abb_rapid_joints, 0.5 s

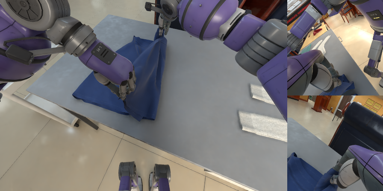R joints 110 19 -77 63 -138 63 -118, 742 -86 852, 12 8 -99, 98 -18 10, 0, tips 13 38 124, 22 49 125, 3 48 126, -12 47 122. L joints 87 44 -44 128 105 -86 -34, 343 60 918, -3 -6 -100, 35 93 -7, 0, tips 18 -41 123, 22 -53 127, 4 -48 125, -12 -47 122. Torso joints 327. Base. Head 0 60. Camera 180 -1 1190, 50 0 -87, 0 -100 0
T_ROB_R: MoveAbsJ [110.2,19.4,-77.0,62.9,-138.1,62.8,-118.5], vmax, fine, tool0;
T_ROB_R: g_MoveTo 0.0;
T_ROB_R: Set_thumb [13.4,38.1,124.3];
T_ROB_R: Set_index [21.8,48.6,125.1];
T_ROB_R: Set_middle [3.4,48.3,125.8];
T_ROB_R: Set_ring [-12.3,46.9,121.9];
T_ROB_L: MoveAbsJ [86.9,44.1,-44.1,127.9,104.7,-86.2,-33.8], vmax, fine, tool0;
T_ROB_L: g_MoveTo 0.0;
T_ROB_L: Set_thumb [17.8,-41.3,123.4];
T_ROB_L: Set_index [22.0,-53.5,126.6];
T_ROB_L: Set_middle [4.1,-47.7,124.7];
T_ROB_L: Set_ring [-12.4,-46.9,121.5];
Set_torso [327.1];
Set_base [0.0,0.0,0.0];
Set_head [-0.1,60.1];

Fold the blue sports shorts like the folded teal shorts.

T_ROB_R: MoveAbsJ [110.2,19.4,-77.0,62.9,-138.1,62.8,-118.4], vmax, fine, tool0;
T_ROB_R: g_MoveTo 0.4;
T_ROB_R: Set_thumb [21.6,82.3,97.4];
T_ROB_R: Set_index [17.0,21.3,109.9];
T_ROB_R: Set_middle [5.9,33.5,117.0];
T_ROB_R: Set_ring [-12.3,47.6,121.9];
T_ROB_L: MoveAbsJ [86.9,44.1,-44.1,128.0,104.7,-86.2,-33.7], vmax, fine, tool0;
T_ROB_L: Set_thumb [21.6,-81.3,98.4];
T_ROB_L: Set_index [17.5,-22.4,110.4];
T_ROB_L: Set_middle [5.5,-36.3,118.2];
T_ROB_L: Set_ring [-12.1,-47.1,122.0];
Set_base [29.0,69.5,0.0];
Set_head [-0.1,60.0];
